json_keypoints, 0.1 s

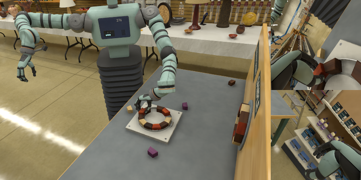R 428 -428 243, 0 0 -100, 92 -39 0, 41, tips 12 12 104, 17 66 105, 4 67 105. L 530 133 53, 12 -20 -97, 51 85 -11, 20, tips 13 -24 104, 17 -56 105, 4 -57 105. Base. Camera 1260 124 676, -83 -2 -56, 2 100 -8
{"right": {"points": [428.6, -427.3, 362.6, 400.0, -415.6, 242.7, 456.5, -439.6, 242.6], "thumb": [12.4, 12.2, 104.2], "index": [17.2, 65.9, 105.1], "middle": [3.8, 66.5, 104.9]}, "left": {"points": [516.1, 156.9, 169.6, 540.5, 149.7, 50.7, 520.2, 115.7, 55.3], "thumb": [12.8, -23.6, 104.0], "index": [17.0, -55.6, 105.0], "middle": [3.9, -56.5, 104.7]}, "base": [0.0, 0.0, 0.000]}

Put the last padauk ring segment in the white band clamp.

{"right": {"points": [428.5, -427.4, 362.6, 399.9, -415.7, 242.6, 456.4, -439.6, 242.5], "thumb": [12.5, 12.3, 104.2], "middle": [3.8, 66.6, 104.8]}, "left": {"points": [515.9, 157.5, 161.1, 536.8, 144.3, 42.9, 523.9, 122.8, 45.8], "thumb": [14.6, -41.8, 97.7], "index": [16.7, -42.4, 100.9], "middle": [4.1, -50.5, 102.8]}, "base": [0.1, -0.1, 0.000]}
